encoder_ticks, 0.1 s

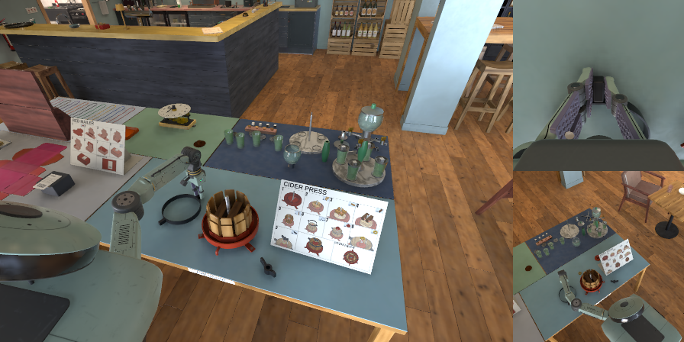R joints -36 97 95 58 -99 -89 10, 884 89 20, 0 0 -100, -51 -86 0, 15. Torso joints 608. Base. Camera -30 -437 952, 76 19 -62, 21 -98 -4
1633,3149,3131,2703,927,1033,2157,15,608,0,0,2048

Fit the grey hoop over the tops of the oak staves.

1558,3162,3085,2806,927,1079,2125,0,608,0,0,2048
